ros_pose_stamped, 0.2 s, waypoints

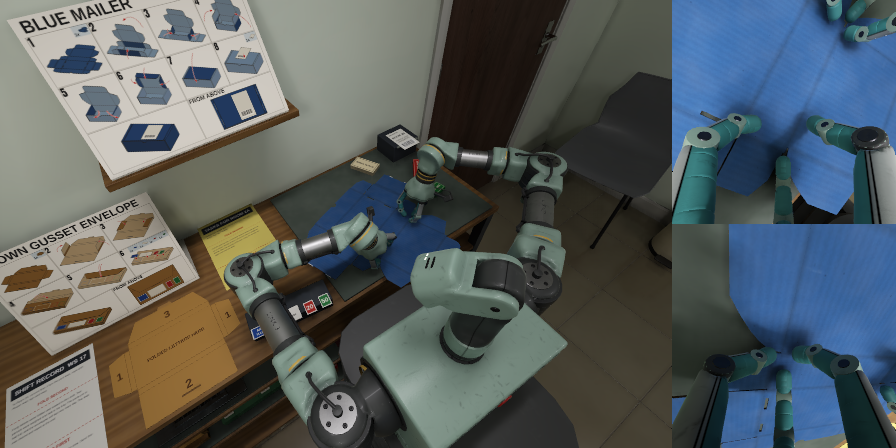R 465 -307 27, -1 24 -97, -5 97 24, 21, tips 0 -18 146, 17 9 147, -16 9 147. L 406 -130 38, 20 -42 -88, -20 -90 39, 55, tips 0 36 146, 31 -18 146, -30 -18 147. Base. Camera -42 234 862, 57 -29 -77, -52 -85 -6
right_pose: {position: {x: 0.4651, y: -0.3070, z: 0.0274}, orientation: {x: 0.024, y: -0.992, z: -0.122, w: 0.001}}
right_gripper: {position: 0.0213}
right_thumb: {thumb_x: 0.0000, thumb_y: -0.0181, thumb_z: 0.1460}
right_index: {index_x: 0.0167, index_y: 0.0091, index_z: 0.1465}
right_middle: {middle_x: -0.0163, middle_y: 0.0093, middle_z: 0.1465}
left_pose: {position: {x: 0.4059, y: -0.1301, z: 0.0375}, orientation: {x: 0.968, y: -0.077, z: 0.118, w: 0.210}}
left_gripper: {position: 0.0552}
left_thumb: {thumb_x: 0.0000, thumb_y: 0.0359, thumb_z: 0.1462}
left_index: {index_x: 0.0313, index_y: -0.0178, index_z: 0.1464}
left_middle: {middle_x: -0.0298, middle_y: -0.0182, middle_z: 0.1465}
base: {forward: 0.0000, left: 0.0000, turn_left: 0.000}

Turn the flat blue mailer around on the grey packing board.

right_pose: {position: {x: 0.4631, y: -0.3232, z: 0.0257}, orientation: {x: 0.023, y: -0.992, z: -0.122, w: 0.002}}
right_gripper: {position: 0.0224}
right_thumb: {thumb_x: 0.0000, thumb_y: -0.0198, thumb_z: 0.1465}
right_index: {index_x: 0.0167, index_y: 0.0099, index_z: 0.1471}
right_middle: {middle_x: -0.0166, middle_y: 0.0095, middle_z: 0.1470}
left_pose: {position: {x: 0.3931, y: -0.1519, z: 0.0363}, orientation: {x: 0.965, y: -0.077, z: 0.113, w: 0.223}}
left_gripper: {position: 0.0574}
left_thumb: {thumb_x: 0.0000, thumb_y: 0.0360, thumb_z: 0.1462}
left_index: {index_x: 0.0317, index_y: -0.0183, index_z: 0.1461}
left_middle: {middle_x: -0.0351, middle_y: -0.0146, middle_z: 0.1466}
base: {forward: 0.0002, left: 0.0000, turn_left: 0.000}
